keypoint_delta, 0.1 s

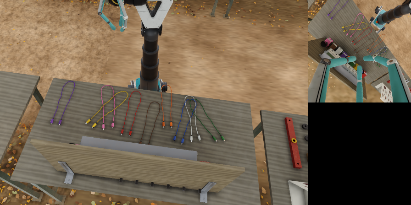R -106 687 783, 8 99 -7, 98 -6 21, 24, tips 0 -18 200, 16 9 200, -16 9 200. Base. Camera 1426, 5 85 53, 100 -5 0

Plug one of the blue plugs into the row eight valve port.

R504498501495500499504500501t500500500i499500500m501500500 B519552524
